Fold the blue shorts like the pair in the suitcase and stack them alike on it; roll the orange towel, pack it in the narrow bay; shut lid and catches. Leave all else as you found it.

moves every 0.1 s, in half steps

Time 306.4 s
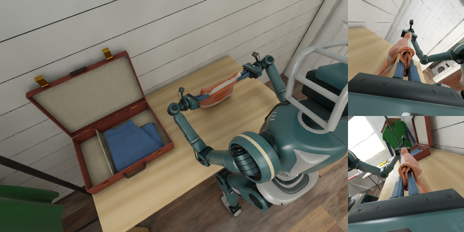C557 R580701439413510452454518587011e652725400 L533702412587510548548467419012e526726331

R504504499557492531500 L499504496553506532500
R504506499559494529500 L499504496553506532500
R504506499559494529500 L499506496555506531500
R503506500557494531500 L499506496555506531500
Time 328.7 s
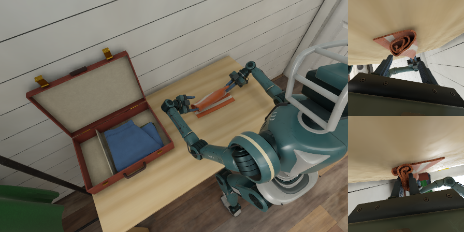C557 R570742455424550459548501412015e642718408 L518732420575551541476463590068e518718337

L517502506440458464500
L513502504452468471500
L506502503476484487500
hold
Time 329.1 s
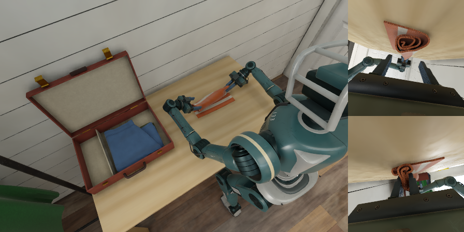C557 R570742455424550459548501412015e642718408 L520732421576550541453499588072e520719338

L501500501500500500500
L500500500
L506500503
L514500506
L521502507
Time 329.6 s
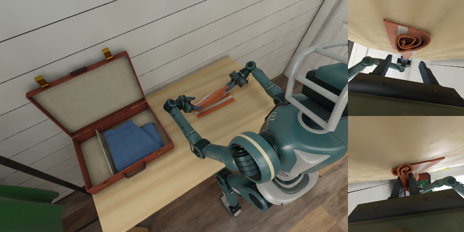C557 R570742455424550459548501412015e642718408 L521732422576550541453499588072e521719339

L521502507
L518502507500500500503
L514502506
L510504504
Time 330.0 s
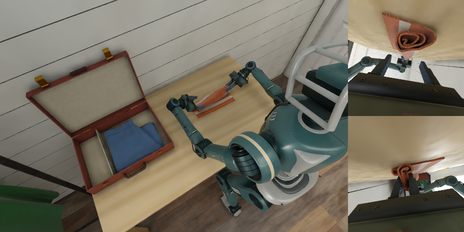C557 R570742455424550459548501412015e642718408 L525733423576550541453499588075e523720339

L506508503
L503514503
L503520503
L503524503
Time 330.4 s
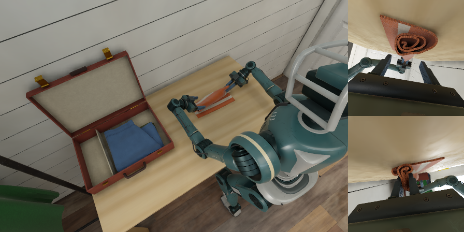C557 R570742455424550459548501412015e642718408 L526735424576550541453499588075e524721339

L501530501
L500536500
L500538500
L501530499
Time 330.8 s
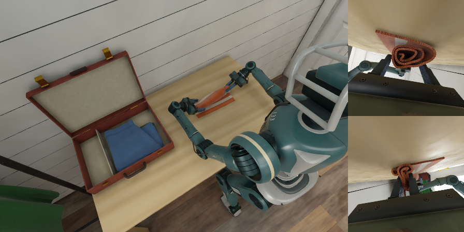C557 R570742455424550459548501412015e642718408 L526742424576550541453499588075e525721338

L500516500
hold
hold
L500500500
L500500503500500500497
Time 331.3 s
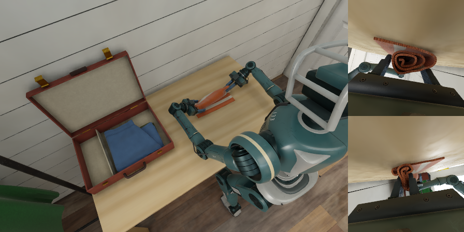C557 R570742455424550459548501412015e642718408 L527744424576550541453499588075e525722338

L497500506
L496500507500500500497
L496500507500500500497
L497500508500500500497
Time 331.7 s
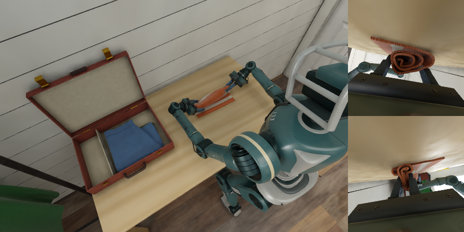C557 R570742455424550459548501412015e642718408 L526744425576550541453499588069e524721339

L497498508500500500497
L496500507500500500497
L497500506500500500497
L497500506499500501497
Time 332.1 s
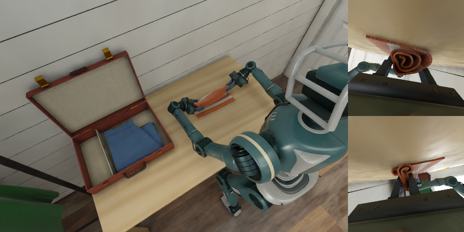C557 R570742455424550459548501412015e642718408 L525744426576550541453499588063e524719341

L497500506499500501497
L497500506500500500497
L497500503500500500497
L499500501500500500497
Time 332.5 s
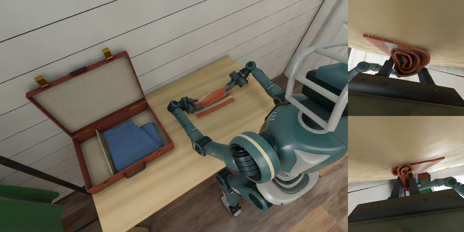C557 R570742455424550459548501412015e642718408 L525744427576550541453500588057e523718342

L499500501500500500497
L499500501500500500497
L500500503500498500497
L500500503500500500497
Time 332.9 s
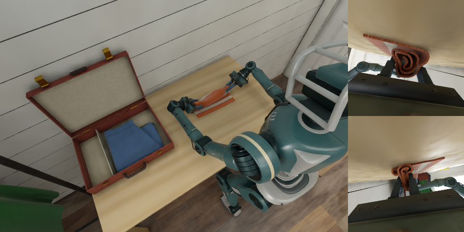C557 R570742455424550459548501412015e642718408 L524744428576550541452500588051e523718342

L500500500500500500497
L500500500500500500497
L500502500500500500497
L500500500500500500497
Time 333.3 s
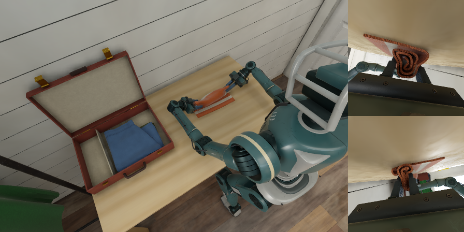C557 R570742455424550459548501412015e642718408 L524744428576550541453500588046e523718342

L500500500500500500497
L500500500500500500497
L500502500500500500497
L500500500500500500497
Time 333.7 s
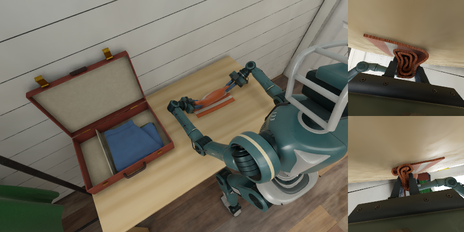C557 R570742455424550459548501412015e642718408 L524744428576550541453500588040e523718342

L500500500500500500497
L500500500500500500497
L500502500500500500497
L500502500500500500497
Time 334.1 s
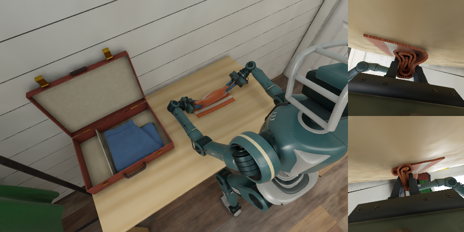C557 R570742455424550459548501412015e642718408 L524744428576550541453499588034e523718342

L500500500500500500497
L499500501500500500497
L499500501500500500497
L500502500500500500497
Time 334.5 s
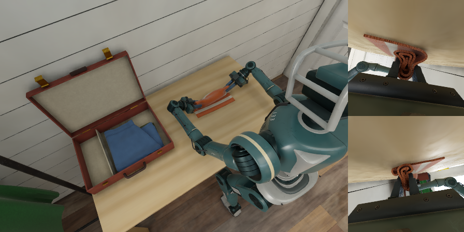C557 R570742455424550459548501412015e642718408 L524744428576550541453499588029e523718342

hold
L500502500500500500497
hold
L500500500500500500497
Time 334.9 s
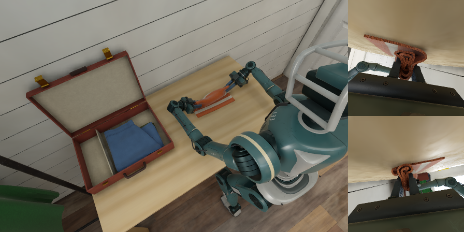C557 R570742455424550459548501412015e642718408 L524744428576550541453499588026e523718342

hold
L500502500499500501497
hold
L499502501500500500497
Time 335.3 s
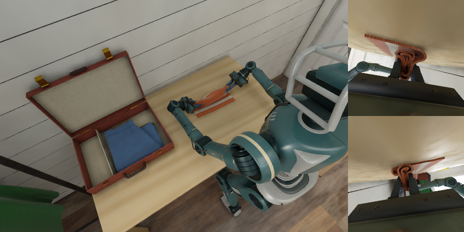C557 R570742455424550459548501412015e642718408 L524744428576550541453500588023e523718342

hold
hold
L500500500
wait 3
R501494499499498501500 L501492499501500499500
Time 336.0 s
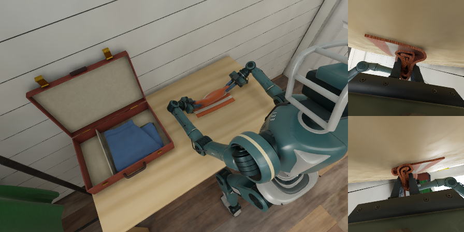C557 R570742454424550459548501412015e642718408 L524744428576550541453499588022e523718342

R503484497497498506500 L501482499503500494500
R504476496494500508500 L501476496504500490500
R504472496496500510500 L501472496504500490500
R503470494496500510500 L503470494506500492500
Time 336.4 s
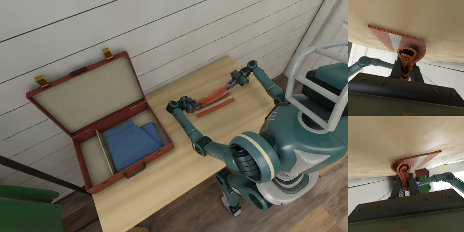C557 R571737454421544457548501412015e642718408 L525739427579544543452500588022e523719342

R503466494496500510500 L503468494506500492500
R504466493494500508500 L503466492504500490500
R504464493494500511500 L503464492506500489500
R506462492494500511500 L504462490506500489500
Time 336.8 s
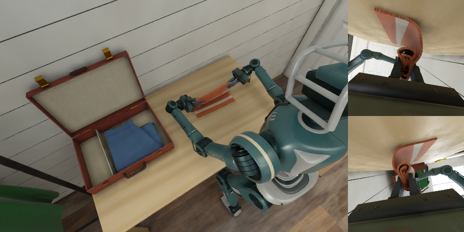C557 R572730452418536456548501412015e643719406 L525731425582536545452499588022e524720341

R507460490494500511500 L506462489506500489500
R507458487494500511500 L507458487506500489500
R509458486493500513500e511506495 L507458485506500489497e502506487
R510454485493498513500e521506496 L507454485507500487500e493506481
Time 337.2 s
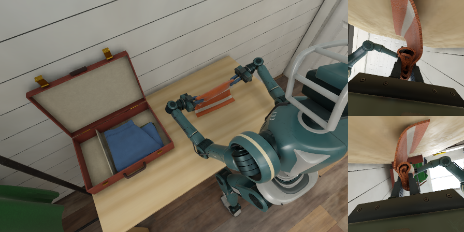C557 R573721449416528454548500412015e644721405 L527723422584528546452500588021e525721339

R510452485494500511500e518506496 L506454483507500487500e495506483
R512452483494500511500e519508493 L507452482506500489500e495506483
R512450483493500513500e523506495 L507448482506500489500e492506480
R513446482493500513500 L509446480506500489500e496506484
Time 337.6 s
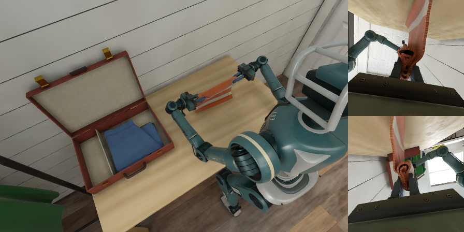C557 R575711445414519453548500412015e648722404 L529712419586519547452500588021e524723335

R513448482494500511500 L507450479506500489500
R509468489497500508500 L503468486504500493500
R506488497 L500488494
hold
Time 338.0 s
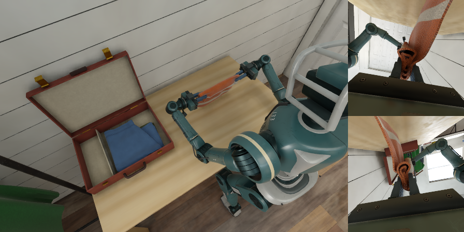C557 R577705443413514452548501412015e649723402 L530707417587515548452499588021e525724334

hold
hold
hold
hold
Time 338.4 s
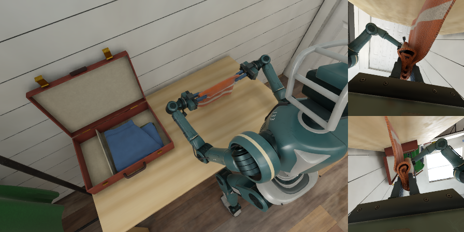C557 R577705443413514452548501412015e649723402 L530706416587514547452499588021e525724334

hold
hold
hold
hold
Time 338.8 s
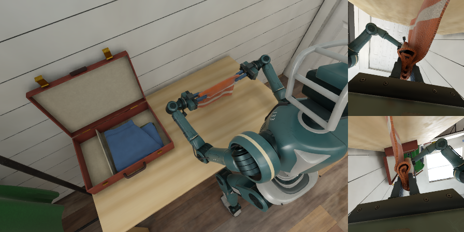C557 R577705443413514452548501412015e649723402 L530706416587514547452499588021e525724334

hold
hold
hold
hold
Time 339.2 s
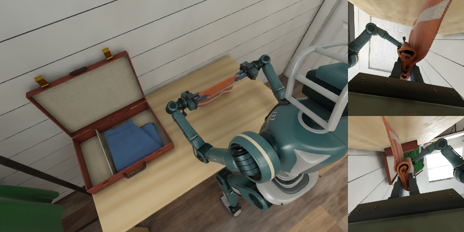C557 R577705443413514452548501412015e649723402 L530706416587514547452499588021e525724334

hold
hold
hold
hold
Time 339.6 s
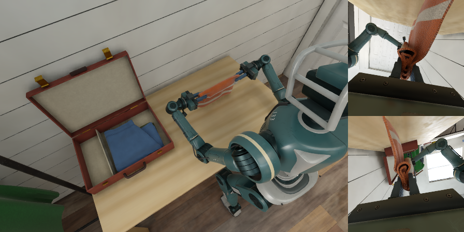C557 R577705443413514452548501412015e649723402 L530706416587514547452499588021e525724334

hold
hold
hold
hold
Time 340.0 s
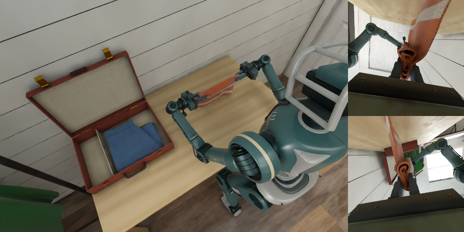C557 R577705443413514452548501412015e649723402 L530706416587514547452499588021e525724334

hold
hold
R503500503503500503500 L497500500504500501500
R503502503518498510500 L497500500520504509500
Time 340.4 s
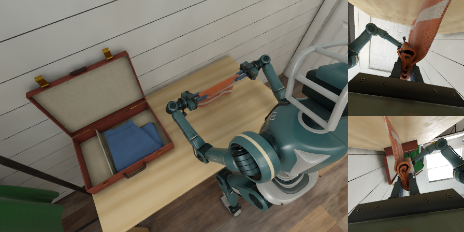C557 R577705443413514452548503413015e649723402 L530706417587514547453497588021e525724334

R500502503535494522500 L497502500536506518500
R500502503545492526500 L497502500546506522500
R501502501548494529500 L497502500549506525500
R501502501548494529500 L499502501549506525500
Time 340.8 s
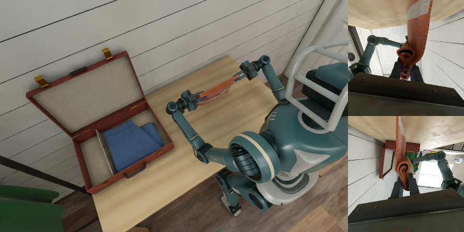C557 R577705443413512453548538421015e648723402 L530707417587513548460462583021e525724334

R501504501548494529500 L500504500549506525500
R500504503548494529500 L499504499550506524500
R501504501548494529500 L497504500550506524497
R501502501553492529500 L499504501552506528500
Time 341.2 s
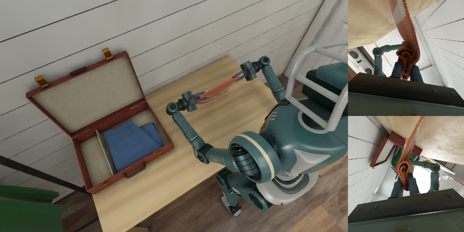C557 R577706443413510453540571442015e648724401 L530707417587511548473429565020e525724333

R501504501559492532500 L499504501555508531497
R501504501560492534500 L497504500559508532500
R501504501560492534500 L497504500559506532500
R500504503562492532500 L497504500559506532500
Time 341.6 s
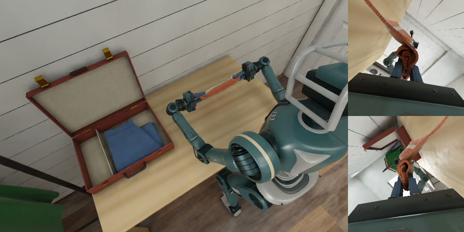C557 R576706443413510452523595479015e648724401 L530708417587511548494405531019e525724333

R500504503562492532500 L499504501559506532500
R501504501560492534500 L499506501557508534500
R501506501560492534500e515500505 L497506500557508534500
R501506501560494534500 L496506501559506532500
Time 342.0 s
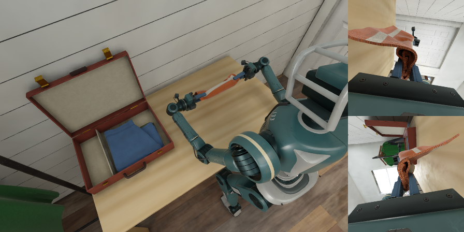C557 R576707443413510452499598521015e649724401 L530709417587511548517402490018e525724333

R501506504560494531500 L497506503559506532500
R501506504562492532500 L499506501557506534500
R501506504562492532500 L497506500557508534500
R501508504562492532500 L496506501557508534500
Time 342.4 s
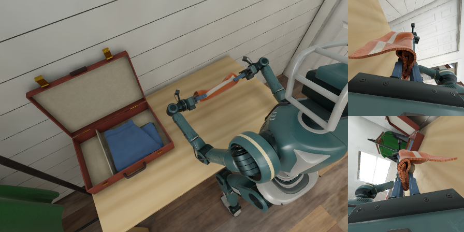C557 R576708443413510452477578558015e649724402 L530710417587510548536420452018e526725333

R501508504562492532504 L496506501559508532500
R500508503562492532500 L497508503559506532500
R500508503562494532500 L497508503559506532500e507500504
R501508504560494534500 L496508501557506534500
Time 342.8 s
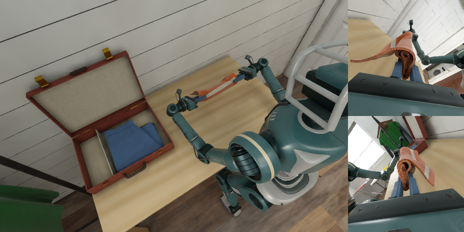C557 R576710444413510452459539582014e649724402 L530711418587510548547457423018e526725333

R501508504560494534500 L497508503557506534500
R501508504560492531500 L496508501556506532500
R500508506560492531500 L497508500556508532500
R500508506562494532500 L497508500557508534500
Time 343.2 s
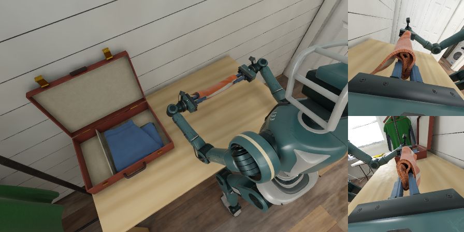C557 R576711444413510451451493587014e648724402 L530713418587510548548502412018e526724334

R500510503562494532500 L497508503559506532500
R500510503562494532500 L497510503557506531500
R499510504562492532500 L497510503556506532500
R500510506560492534500 L496510501557506534497
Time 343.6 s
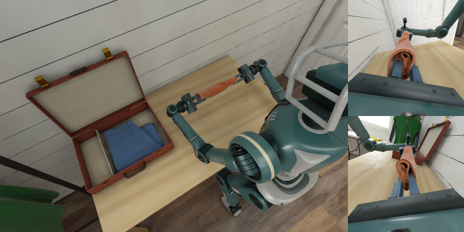C557 R575713445413510451454447571014e648724402 L530714419587510548538547420018e526724334

R500510503559494532500 L496508501557506534500
R500510503559494532500 L497510503557506531500
R500510503556494529500 L497508503553506529500
R500506503538496519500 L499506501535504519500
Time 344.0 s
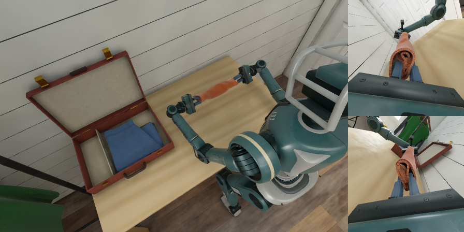C557 R575715445413510452467415541014e648723402 L529716419587510548522580444018e526724334

R501502501
hold
hold
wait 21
R501506499490502490500 L500506497484498498500
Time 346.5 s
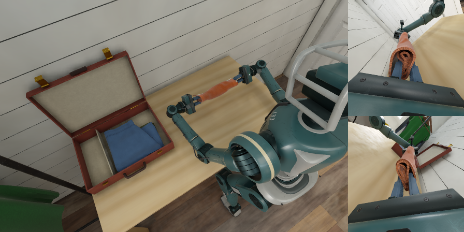C557 R575715445413511452468414539014e648724402 L529716419587510548521582446018e526724334

R503512497479504478500 L501514496469496494500
R504516496474506473500 L502516493463496494500
R504518496472506471500 L502516493462494492500
R504518496472506471500 L502516493462492492500
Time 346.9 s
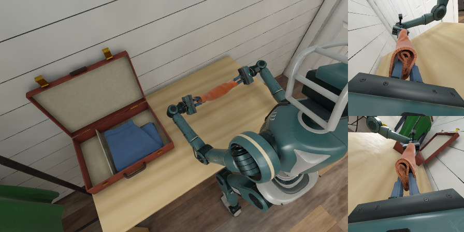C557 R576718444414517452455429554014e649724401 L530719418586517547526565429018e525725332

R504516496474508470500e503502497 L500518494461492494500
R507516496474510470500 L500518494461492494500
R506516497472510471500 L500516494462492492500
R506516497472510471500 L502516493462490492500
